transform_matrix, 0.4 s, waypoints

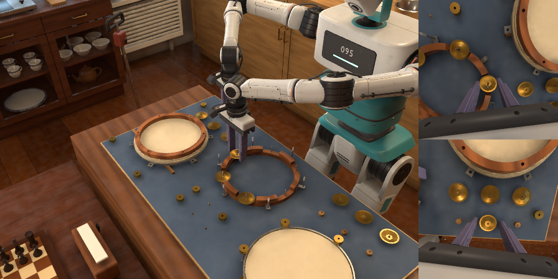R 368 -314 26, 0 0 -100, -5 -100 0, 64. L 481 -115 36, 0 0 -100, 3 -100 0, 49. Base. Camera 1104 763 953, -40 -67 -62, -84 54 -5
right matrix: 0.999 -0.050 0.001 0.368 -0.050 -0.999 -0.001 -0.314 0.001 0.001 -1.000 0.026; gripper: 0.064
left matrix: 1.000 0.030 -0.001 0.481 0.030 -1.000 0.003 -0.115 -0.001 -0.003 -1.000 0.036; gripper: 0.049
base: 0.000 0.000 0.000

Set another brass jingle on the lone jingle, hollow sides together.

right matrix: 0.999 -0.041 0.002 0.368 -0.041 -0.999 0.000 -0.314 0.002 0.000 -1.000 0.026; gripper: 0.041
left matrix: 0.999 0.040 -0.002 0.481 0.040 -0.999 0.001 -0.115 -0.002 -0.001 -1.000 0.036; gripper: 0.062
